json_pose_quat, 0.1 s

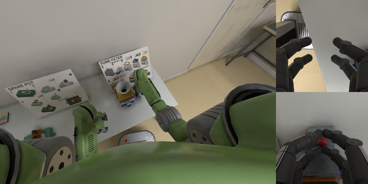R 465 -84 79, 0 0 -100, -97 -26 0, 0, tips 19 -5 147, 18 8 147, -18 7 147, -18 -7 147. L 238 189 184, 0 0 -100, 100 2 0, 37, tips 19 26 147, 18 -26 146, -18 -26 147, -18 26 147. Base. Camera 93 -10 859, 44 -7 -89, -17 -99 0
{"right": {"position": [0.465, -0.084, 0.079], "rotation": [0.002, -0.794, 0.608, 0.002], "gripper": 0.000, "thumb": [0.019, -0.005, 0.147], "index": [0.018, 0.008, 0.147], "middle": [-0.018, 0.007, 0.147], "ring": [-0.018, -0.007, 0.147]}, "left": {"position": [0.238, 0.189, 0.184], "rotation": [0.001, -0.701, -0.713, 0.002], "gripper": 0.037, "thumb": [0.019, 0.026, 0.147], "index": [0.018, -0.026, 0.146], "middle": [-0.018, -0.026, 0.147], "ring": [-0.018, 0.026, 0.147]}, "base": [0.000, 0.000, 0.000]}

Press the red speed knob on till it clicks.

{"right": {"position": [0.465, -0.083, 0.074], "thumb": [0.019, 0.004, 0.141], "index": [0.018, -0.007, 0.140], "middle": [-0.018, -0.008, 0.140], "ring": [-0.018, 0.008, 0.139]}, "left": {"gripper": 0.036}}
